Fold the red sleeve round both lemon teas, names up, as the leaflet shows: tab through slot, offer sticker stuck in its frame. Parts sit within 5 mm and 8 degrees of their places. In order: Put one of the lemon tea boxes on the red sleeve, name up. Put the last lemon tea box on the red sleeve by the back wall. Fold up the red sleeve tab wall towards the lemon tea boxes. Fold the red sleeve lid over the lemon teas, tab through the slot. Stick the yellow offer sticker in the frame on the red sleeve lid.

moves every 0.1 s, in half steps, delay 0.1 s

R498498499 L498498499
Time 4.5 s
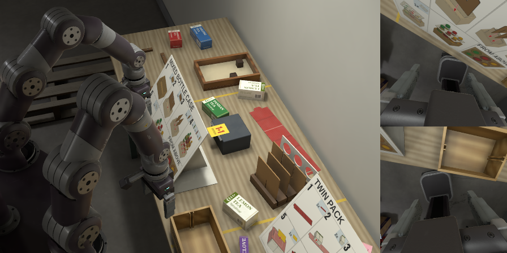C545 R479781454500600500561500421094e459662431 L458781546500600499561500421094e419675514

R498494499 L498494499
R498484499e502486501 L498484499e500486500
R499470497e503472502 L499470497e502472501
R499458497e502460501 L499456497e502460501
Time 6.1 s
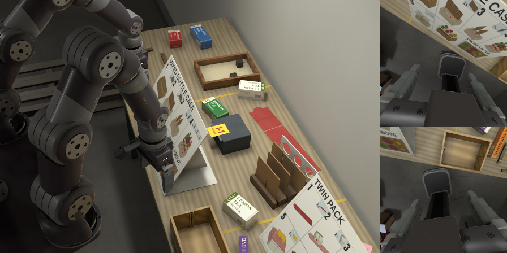C545 R479751454500600500561500421094e458633429 L458751546500600499561499421094e419646513

R498478499e509474508 L498478499e505474503
Re505490506 L498492499
hold
hold
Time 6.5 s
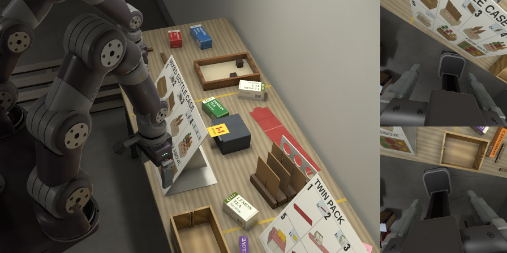C545 R479748454500600500561500421094e459628431 L458747546500600499561499421094e419641514

hold
hold
B501502499
B505508494
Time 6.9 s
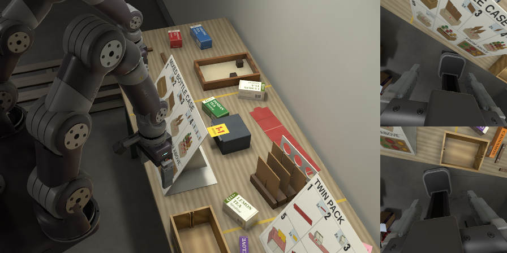C545 R479747454500600500561500421094e459628431 L458747546500600499561499421094e419641514

B510518487
B516528479
B522537473
B528545467
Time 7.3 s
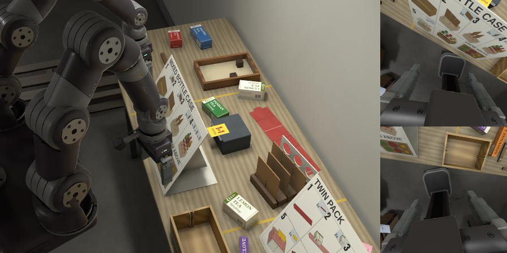C545 R478747459500600501558500418094e458628436 L461747552500600500558500418094e421641521

B531550463
B534555460
B536558457
B536558456
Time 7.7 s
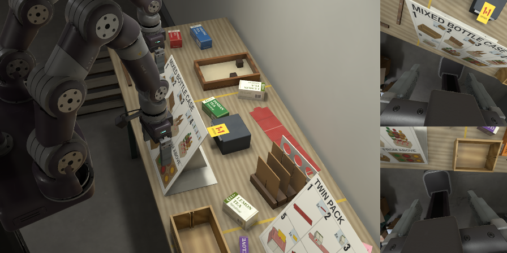C545 R478747474500600500550500413094e456628453 L470747568500600499550499413094e428641541

B535556457
B534554460
B531550463
B526544468
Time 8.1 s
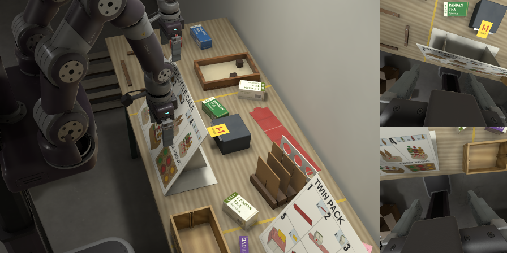C545 R481747493500600500537500407094e455628473 L486747588500600499538499407094e439641564

B521536474
B516527480
B510517487
B505507494
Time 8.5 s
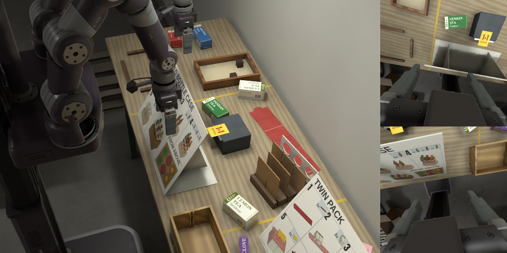C545 R483747503500600500531500405094e456628486 L495748597500600499531499405094e447641578

B506502499
B515502500
B527505500
B537508500
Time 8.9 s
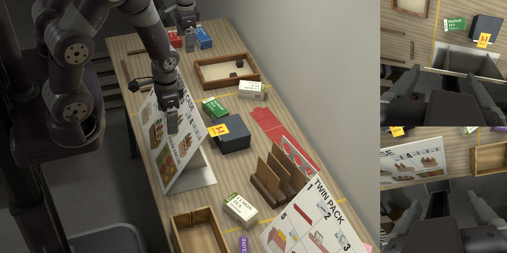C545 R486747504501600500530500405094e459628489 L498746597500600500530500405094e451641581

B546510500
B554512500
B558512500
B559512499
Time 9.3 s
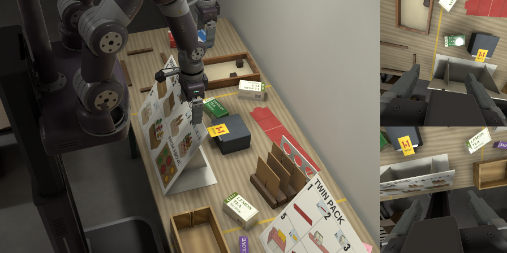C545 R505747516500600500530500405094e475628498 L517747609500600499530499405094e467641590

B560512499
R497498495 B557512499
B553511500
B545510500
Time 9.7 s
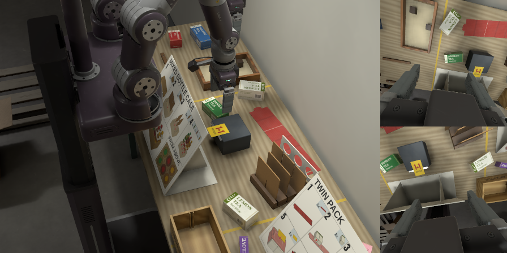C545 R527748527500600500530500405094e497628511 L539747621500600499530499405094e489641603

B537508500
B527505500
B516503500
hold
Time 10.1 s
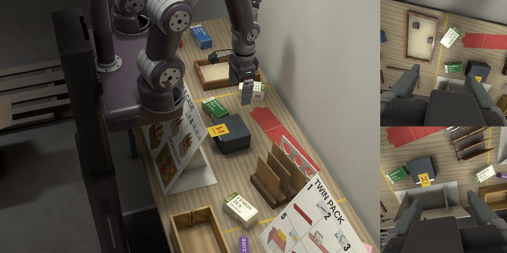C545 R540747535500600500530500405094e511628518 L552748629500600499530499405094e503640611

hold
hold
hold
hold
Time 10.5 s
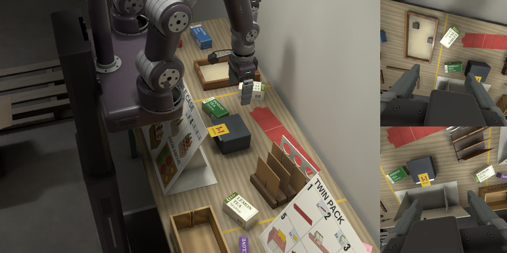C545 R539747534500600500530500405094e512628519 L551747628500600499530500405094e504640611

R508500494500492500500 L508514500500504500500
R509504480500480500494 L509532498500510500494
R514524462500464500500 L510562494500518500500
R519546449500452500494 L514592493500522500495
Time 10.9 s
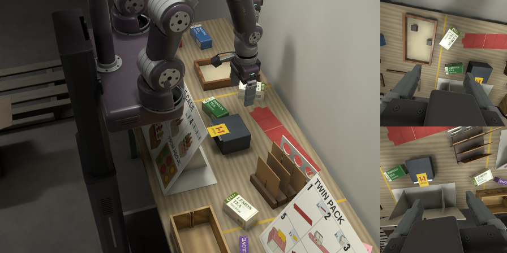C545 R541748532500600500539500408088e513628518 L553752628499600499525499403088e507643612

R528564439500442500500 L518608492500524498500
R534572432500434500495 L520616493500524498496
R534576430500430498500 L520616495500524498500
R530576429500428498495 L518616494500526498496
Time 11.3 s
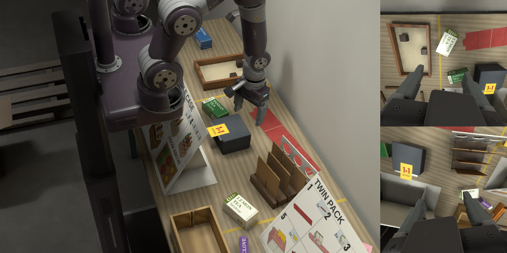C545 R548762520499600501574501433077e527636515 L557775627499600499509499400080e517658614

R522576429499430498500 L516612494500526498500
R512576427499430498500 L516612494500524498497
R498576427500430498500e535572443 L516610496500522498500e518564501
R487574429500430498500 L515602498501518496500
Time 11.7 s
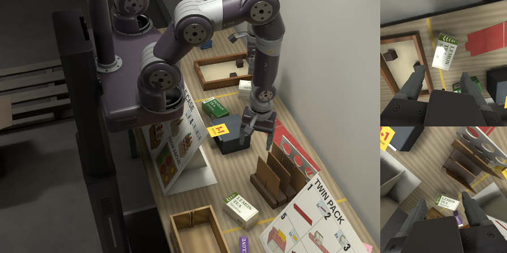C545 R552778505499600500597501477072e541650506 L561799626499600499491499400073e525679615

R479572429500430498500 L507582498500512498500
R472570429500430498500 L502554499
R469572428498430500500 L498526500
R472570431498432500500
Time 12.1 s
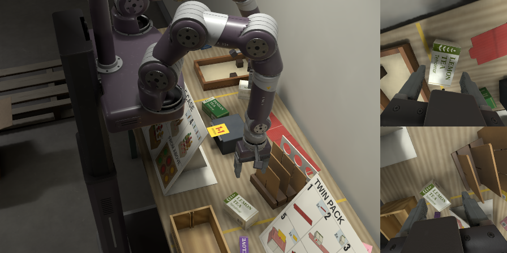C545 R547795490499600501596500527072e541666492 L562814625499600499484499401073e529695616

R475568436499438498500
R480564448499450498500
R488558466498468500500
R494550484498484500500
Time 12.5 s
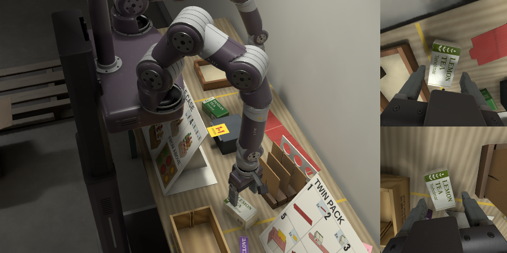C545 R543809478500600501578500563072e535681481 L562815625500600500484500401073e529696616

R497530495
hold
L498498501
R496498501
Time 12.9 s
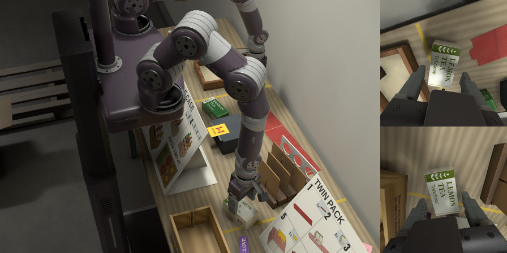C545 R543815477500600500575500566072e534688480 L563815625500600500484500401073e529696616

hold
hold
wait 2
L496498501
R498496501
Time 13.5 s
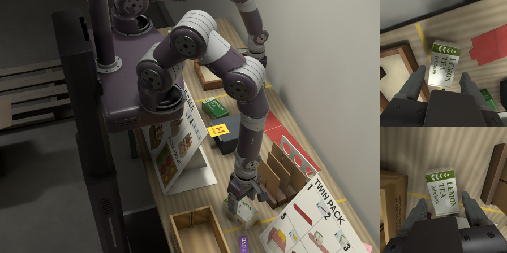C545 R542815477500600500575500566072e534688480 L563815625500600500484500401073e529696616

hold
hold
hold
R497516503500500500497 L500518502500500500497
R495532505 L501536502
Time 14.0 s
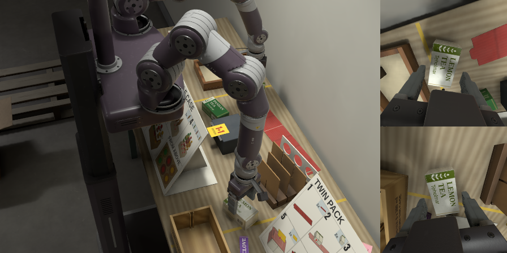C545 R542814477500600500575500566072e534688480 L562815625500600500484500401073e529696616

R495536505500498500497 L500544502500500498497
R497530503 L500538502
R500518502500500498497 L498522501500500500497
hold
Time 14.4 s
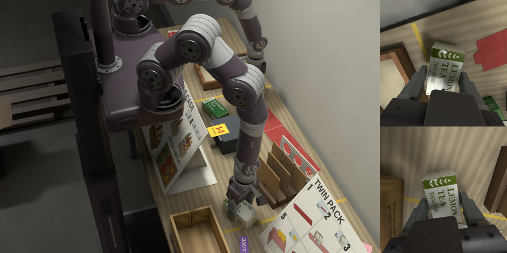C545 R542821478499600500575500566066e534695480 L563823626500600500484500401066e529704616

R498498500
R496498499498500500497 L498498500500500498497
hold
R498498501500500500497 L498498501500500500497
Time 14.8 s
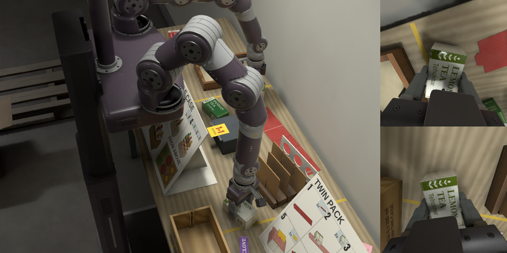C545 R542822477500600500575500566060e533696481 L563824625500600500484500401060e529706616

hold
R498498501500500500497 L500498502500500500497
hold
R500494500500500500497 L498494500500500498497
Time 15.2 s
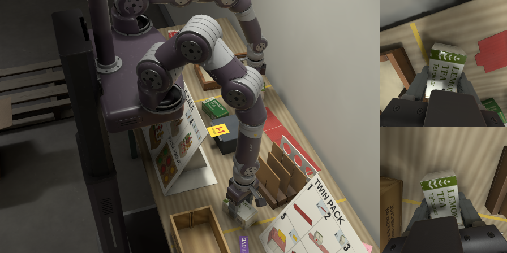C545 R542822478500600500575500566057e533696481 L563824626500600500484500401058e529706616

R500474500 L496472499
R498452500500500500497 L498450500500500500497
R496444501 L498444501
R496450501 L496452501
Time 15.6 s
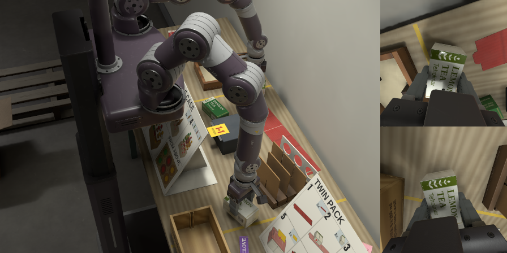C545 R542818478500600500575500566057e533691481 L563819626500600500484500401058e529700616

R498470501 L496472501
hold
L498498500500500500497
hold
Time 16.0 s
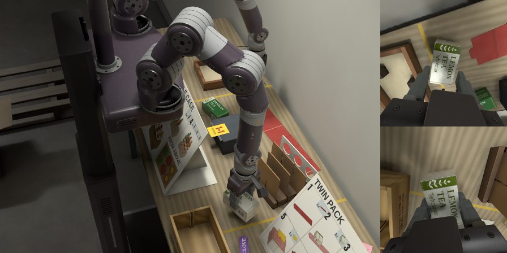C545 R542811478500600500575500566057e534685481 L563812626500600500484500401054e529694616

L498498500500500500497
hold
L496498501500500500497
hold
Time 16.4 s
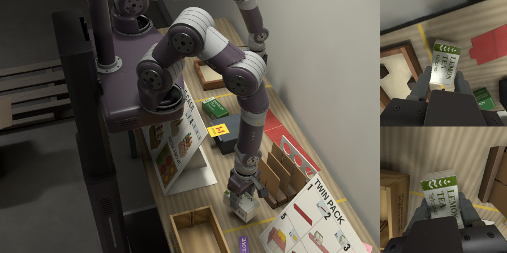C545 R542811478500600500575500566057e534685481 L563812625500600500484500401048e529694615

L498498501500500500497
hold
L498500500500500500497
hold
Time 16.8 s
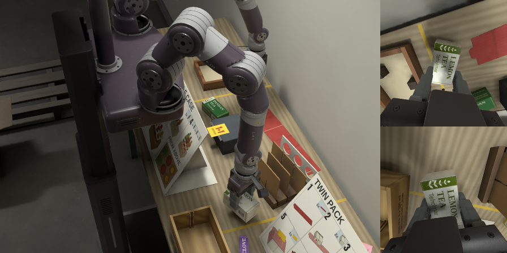C545 R542811478500600500575500566057e534685481 L563812626500600500484500401042e529694616

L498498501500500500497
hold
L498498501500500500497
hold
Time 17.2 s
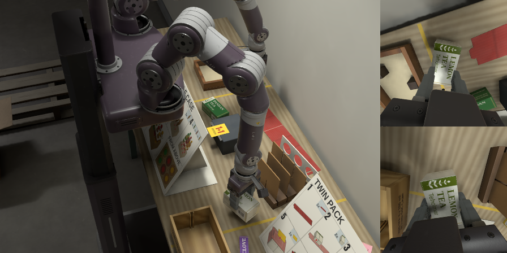C545 R542811478500600500575500566057e534685481 L563812626500600500484500401036e529694616

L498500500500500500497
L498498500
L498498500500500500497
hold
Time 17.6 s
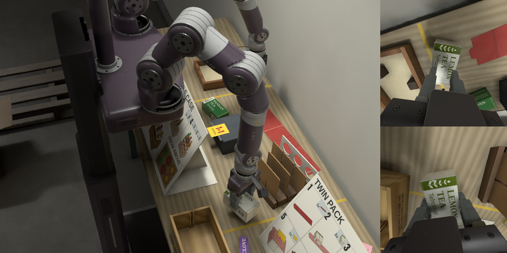C545 R542811478500600500575500566057e534685481 L563813625499600500484500401030e529694615

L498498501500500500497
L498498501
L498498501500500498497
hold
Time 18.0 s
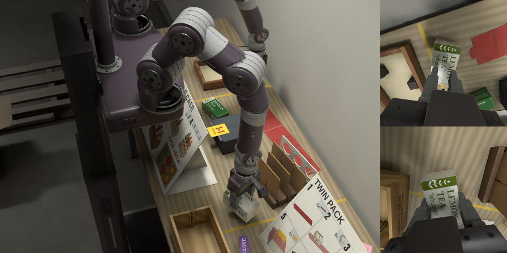C545 R542811478500600500575500566057e534685481 L563813625499600500484500401024e529694615

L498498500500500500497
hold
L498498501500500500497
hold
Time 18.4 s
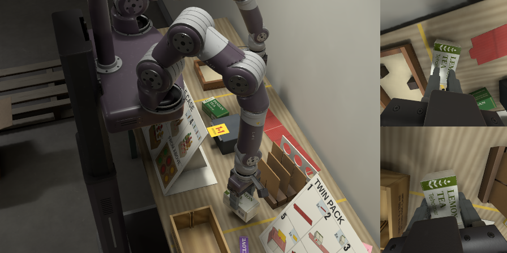C545 R542811478500600500575500566057e534685481 L563813625500600500484500401018e529694615

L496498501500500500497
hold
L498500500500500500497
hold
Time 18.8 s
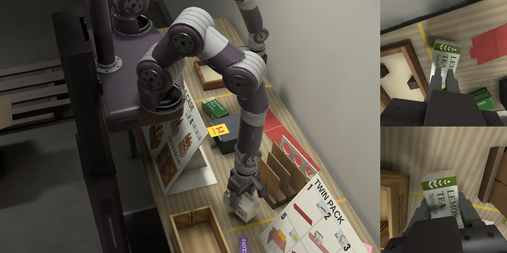C545 R542811478500600500575500566057e534685481 L563812626499600501484500401012e529694615

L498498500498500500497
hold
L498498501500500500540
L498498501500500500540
